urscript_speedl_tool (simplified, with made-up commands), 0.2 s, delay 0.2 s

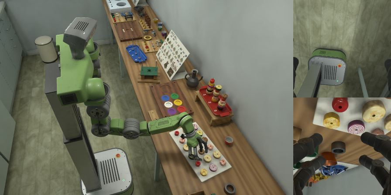R 320 1158 674, 43 82 -36, 64 0 77, 51, tips 19 -33 147, 18 33 147, -18 33 147, -18 -33 147. L -501 1133 1667, 0 100 0, 93 0 38, 126, tips 18 74 147, 18 -74 147, -18 -74 147, -18 74 147. Base. Camera 2141, 0 71 70, 100 0 0

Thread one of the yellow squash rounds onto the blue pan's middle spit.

right: speedl(in_tool([-0.028, -0.034, 0.106, 0.07, 0.00, 0.10]), a=5)
right: rq_move(152)
right: set_thumb([0.000, 0.000, 0.000])
right: set_index([0.000, 0.000, 0.000])
right: set_middle([0.000, 0.000, 0.000])
right: set_ring([0.000, 0.000, 0.000])
left: speedl(in_tool([0.000, 0.000, 0.000, 0.00, 0.00, 0.00]), a=5)
left: rq_move(0)
left: set_thumb([0.000, 0.000, 0.000])
left: set_index([0.000, 0.000, 0.000])
left: set_middle([0.000, 0.000, 0.000])
left: set_ring([0.000, 0.000, 0.000])
set_base([0.000, 0.000, 0.00])
